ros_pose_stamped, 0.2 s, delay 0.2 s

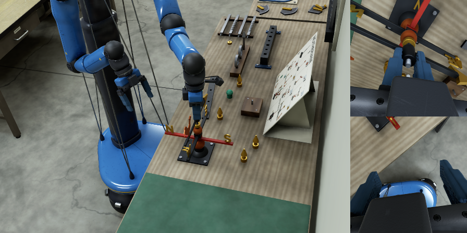R 405 -173 204, 42 6 -91, 3 -100 -5, 94. L 631 -76 212, 0 -1 -100, -75 66 -1, 21. Base. Camera 1495 -819 1214, -60 45 -66, 66 75 -9
right_pose: {position: {x: 0.4046, y: -0.1725, z: 0.2043}, orientation: {x: -0.976, y: -0.008, z: -0.215, w: 0.028}}
right_gripper: {position: 0.0940}
left_pose: {position: {x: 0.6313, y: -0.0764, z: 0.2121}, orientation: {x: 0.410, y: -0.912, z: 0.004, w: 0.002}}
left_gripper: {position: 0.0213}
base: {forward: 0.0000, left: 0.0000, turn_left: 0.000}

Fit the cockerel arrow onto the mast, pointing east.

right_pose: {position: {x: 0.4044, y: -0.1724, z: 0.2045}, orientation: {x: -0.976, y: -0.008, z: -0.215, w: 0.028}}
left_pose: {position: {x: 0.6305, y: -0.0763, z: 0.1959}, orientation: {x: 0.410, y: -0.912, z: 0.004, w: 0.002}}
left_gripper: {position: 0.0000}
base: {forward: 0.0001, left: -0.0001, turn_left: 0.000}
